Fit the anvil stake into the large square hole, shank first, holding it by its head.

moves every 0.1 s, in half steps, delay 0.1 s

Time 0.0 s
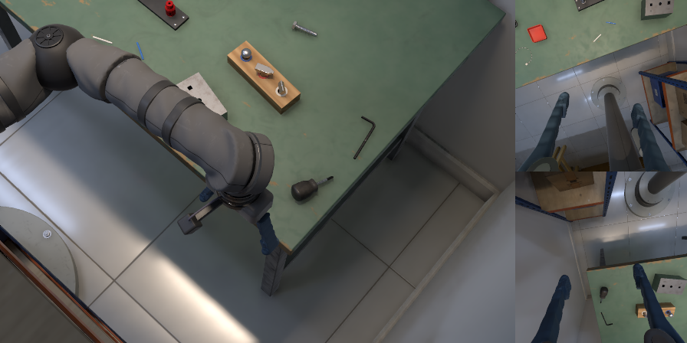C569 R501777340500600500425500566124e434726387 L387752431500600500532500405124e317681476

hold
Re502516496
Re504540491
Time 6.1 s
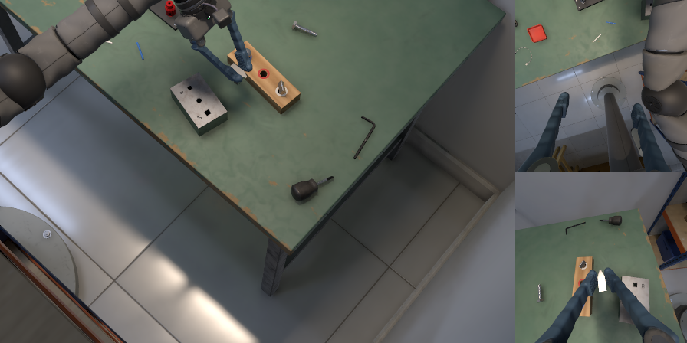C569 R498796417545580460431503428013e402767397 L387752431500600500532500405124e317681476

R432518442496536500500e472540485
R454526460497524501500
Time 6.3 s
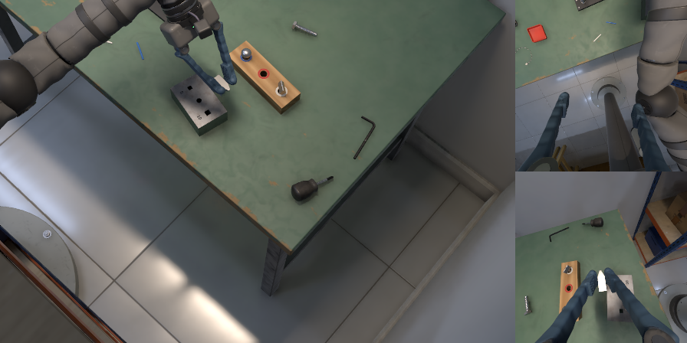C569 R493797413541579455424503435013e400769396 L387752431500600500532500405124e317681476

R473528477497516501500
R490524489
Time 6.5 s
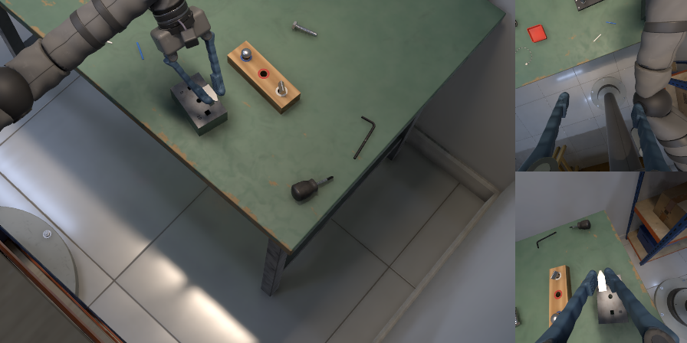C569 R488799409537579451419503442013e398772395 L387752431500600500532500405124e317681476

R495516496
hold
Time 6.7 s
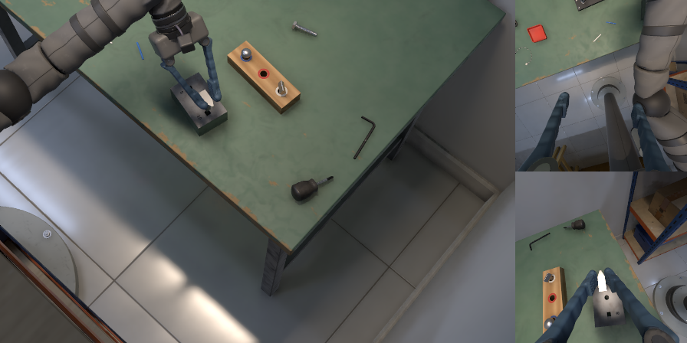C569 R487801407536579450417502444013e397773395 L387752431500600500532500405124e317681476

R500504500
hold
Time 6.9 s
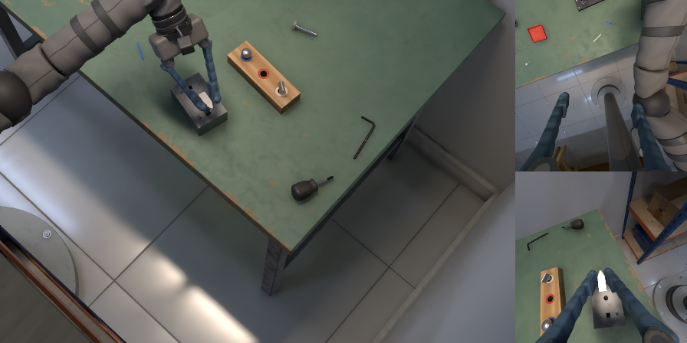C569 R486802407535579449417502444013e397774394 L387752431500600500532500405124e317681476

hold
hold
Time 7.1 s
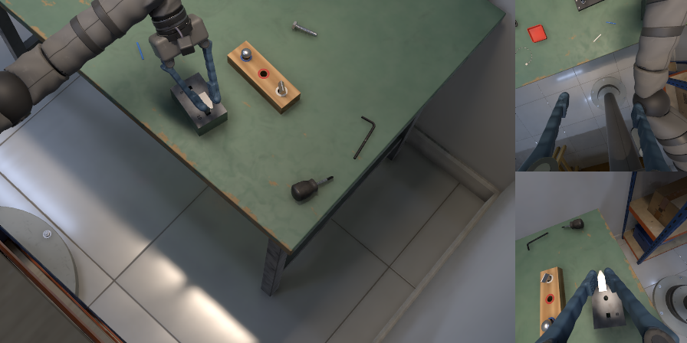C569 R487802407535579449417502444013e397774394 L387752431500600500532500405124e317681476

hold
R500502500
R500506500501498498500
R500510500
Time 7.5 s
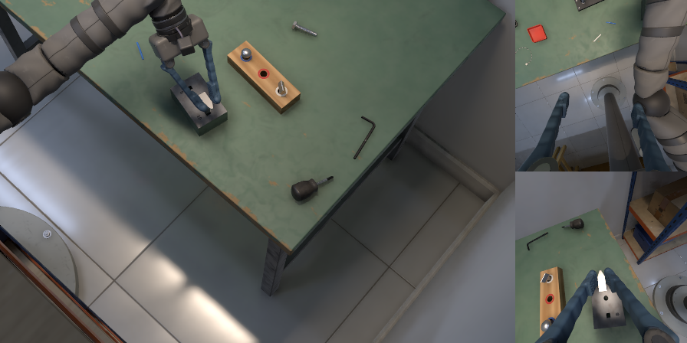C569 R487802407535579449417502444013e397774394 L387752431500600500532500405124e317681476

R500512500
R500512500
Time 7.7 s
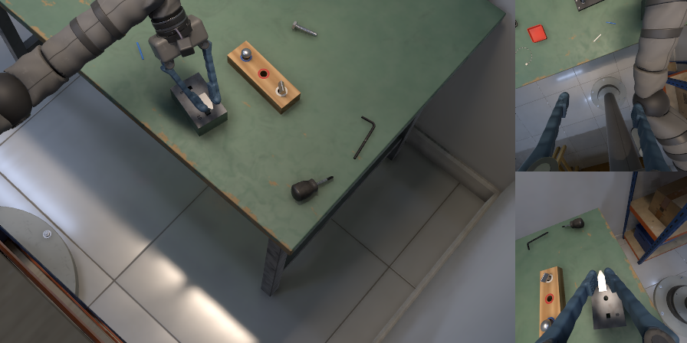C569 R487803407536579450417503444013e397775393 L387752431500600500532500405124e317681476

R500512500
R499512502
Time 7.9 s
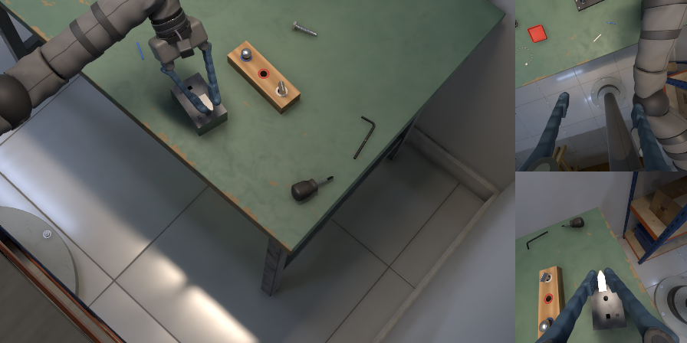C569 R487804407536579450417503444013e397775393 L387752431500600500532500405124e317681476

R499514502
R500512500
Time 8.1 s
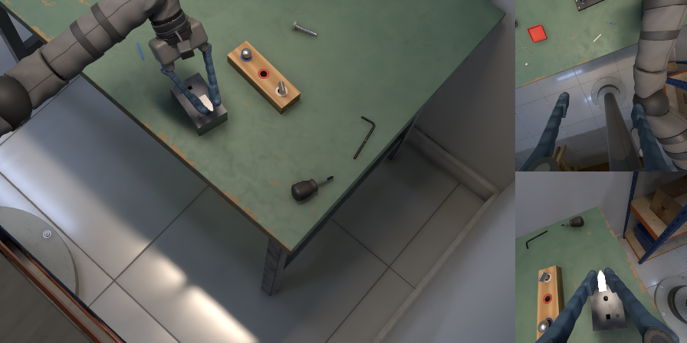C569 R487806407537579450417503444013e397776393 L387752431500600500532500405124e317681476

R500512500
R500512500
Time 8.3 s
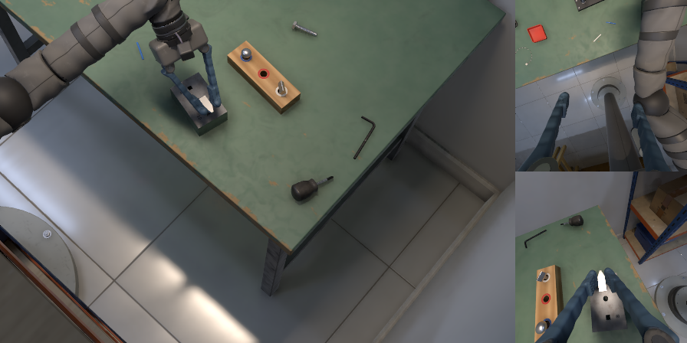C569 R487806407537578450417503444013e397776393 L387752431500600500532500405124e317681476

R500512500
R500512500
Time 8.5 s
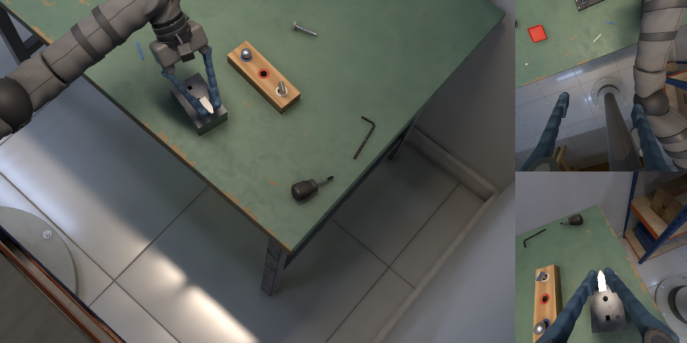C569 R487808407537578450417503444013e397776392 L387752431500600500532500405124e317681476

R500512500
R500512500
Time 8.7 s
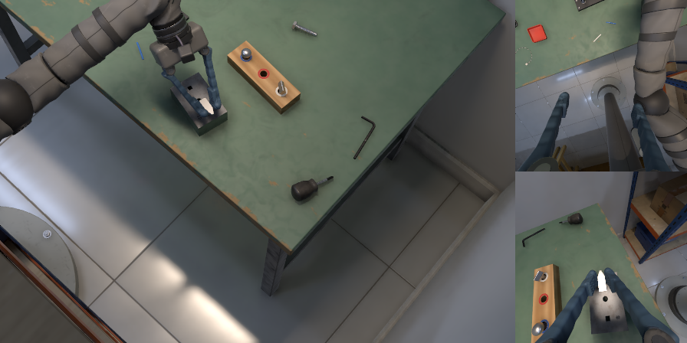C569 R487809407536579450417503444013e397777392 L387752431500600500532500405124e317681476

R500512500
R500512500
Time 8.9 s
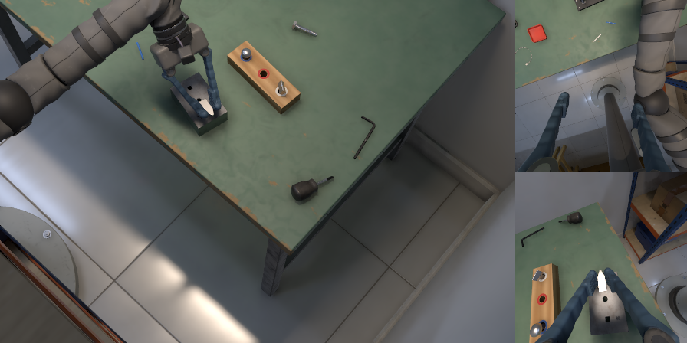C569 R487810407536579450417503444013e397777391 L387752431500600500532500405124e317681476

R500514500
R500514500
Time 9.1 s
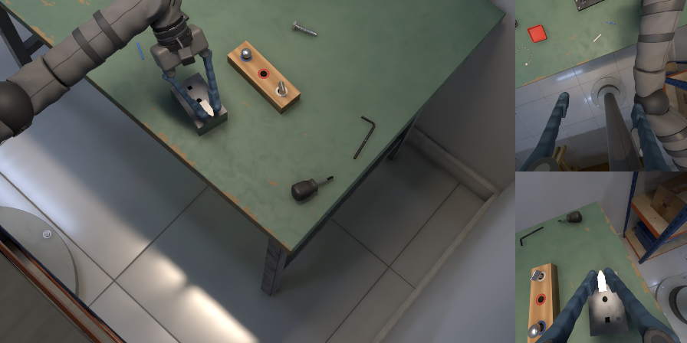C569 R487811407537579450417503444013e397778391 L387752431500600500532500405124e317681476

R500512500
hold
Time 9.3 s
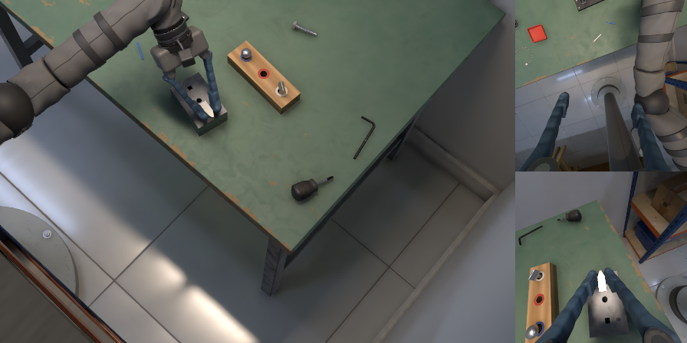C569 R487812407536579450417502444013e397778391 L387752431500600500532500405124e317681476

hold
R499500502
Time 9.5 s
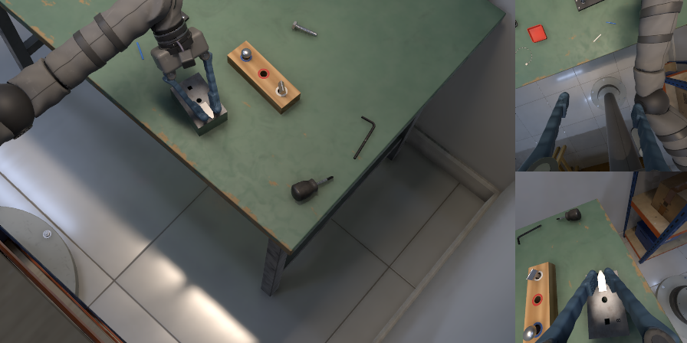C569 R487813407536579450417502444013e397778390 L387752431500600500532500405124e317681476

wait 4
R499500502
hold
hold
R499500502500500500520
hold
hold
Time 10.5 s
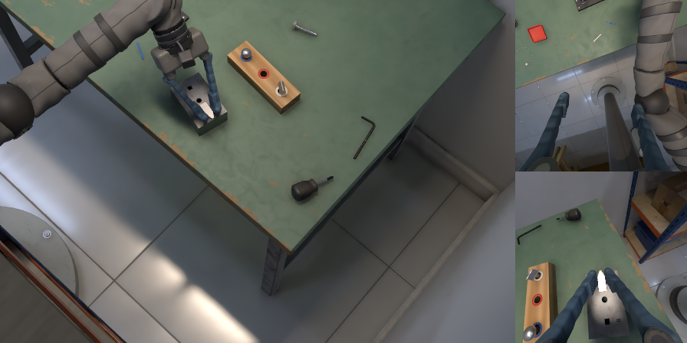C569 R487813407537578450417503444013e398778390 L387752431500600500532500405124e317681476

hold
hold
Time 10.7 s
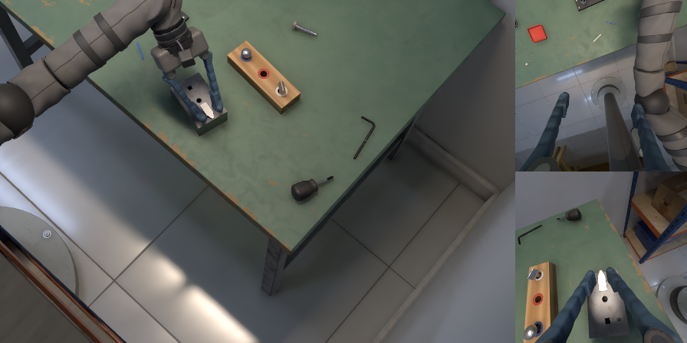C569 R487813408537578450417503444033e398778391 L387752431500600500532500405124e317681476

hold
R500492500
R498472499
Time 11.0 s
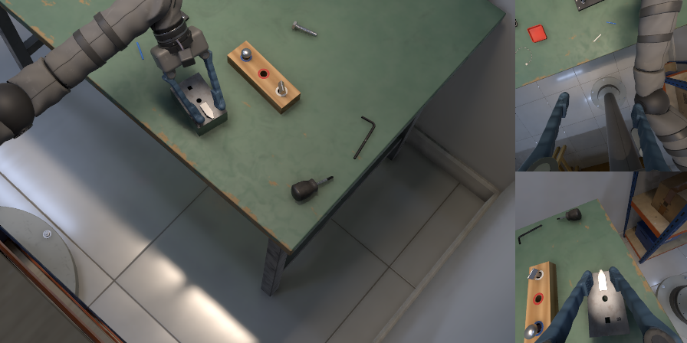C569 R487813408537578450417503444033e398778391 L387752431500600500532500405124e317681476

R497444503
R491418511
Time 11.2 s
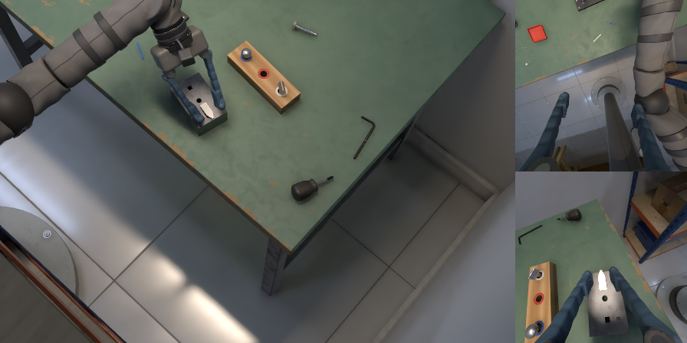C569 R486811408537578450417503444033e397777391 L387752431500600500532500405124e317681476

R487408520
R482412527
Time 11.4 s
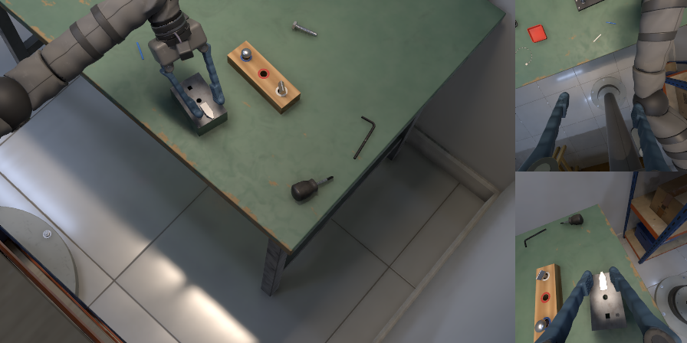C569 R486805408537579450417503444033e396775394 L387752431500600500532500405124e317681476

R482426527
R483442523
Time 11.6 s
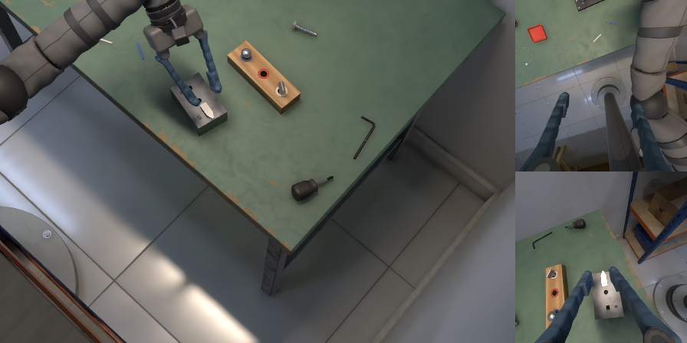C569 R484795411537579450418503444033e395769399 L387752431500600500532500405124e317681476

R488460517
R494480508
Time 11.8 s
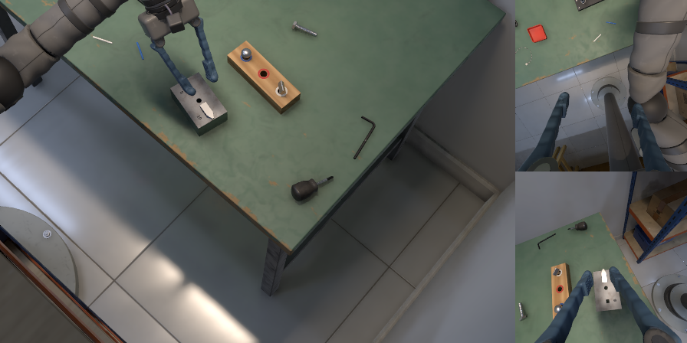C569 R483791413537579450417503444033e394767400 L387752431500600500532500405124e317681476

hold
hold
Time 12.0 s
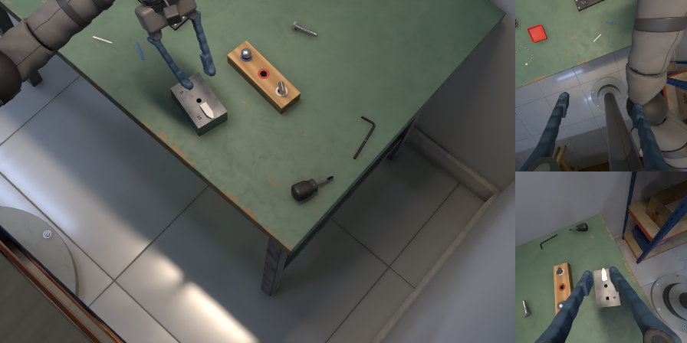C569 R482788414537578450417503444033e394766401 L387752431500600500532500405124e317681476

hold
hold
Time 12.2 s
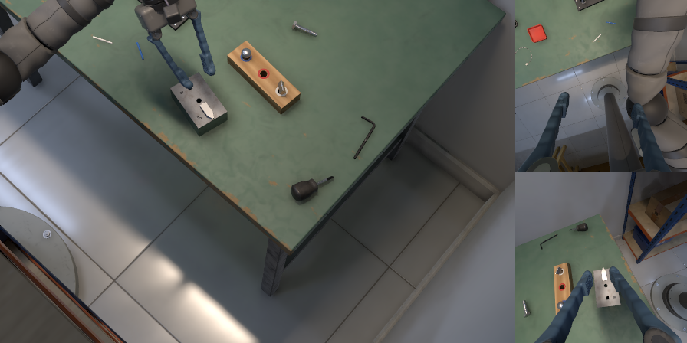C569 R482788414537578450417503444033e394766401 L387752431500600500532500405124e317681476

hold
hold
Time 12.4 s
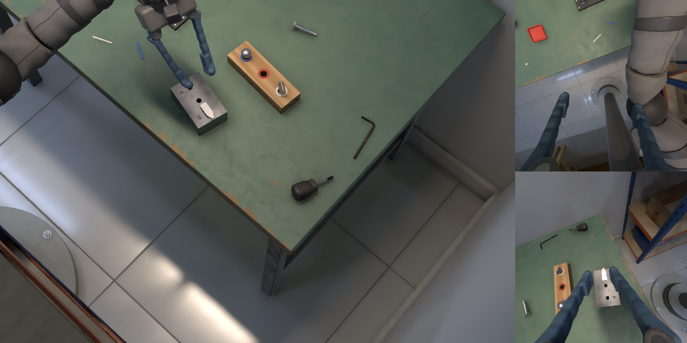C569 R482788414537578450417503444033e394766401 L387752431500600500532500405124e317681476

hold
hold
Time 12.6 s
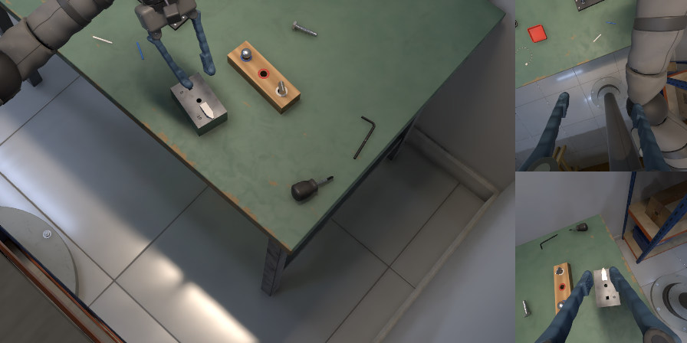C569 R482788414537578450417503444033e394766401 L387752431500600500532500405124e317681476

hold
hold
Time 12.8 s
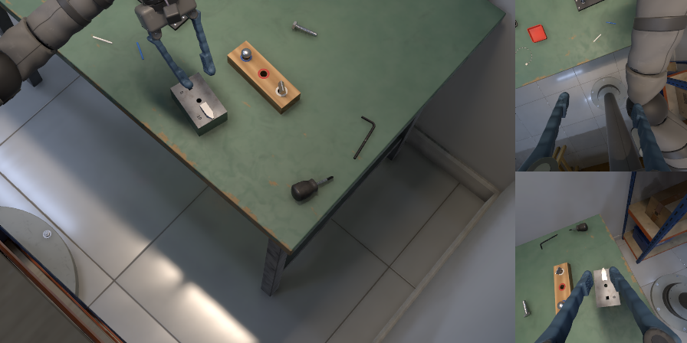C569 R482788414537578450417503444033e394766401 L387752431500600500532500405124e317681476

done
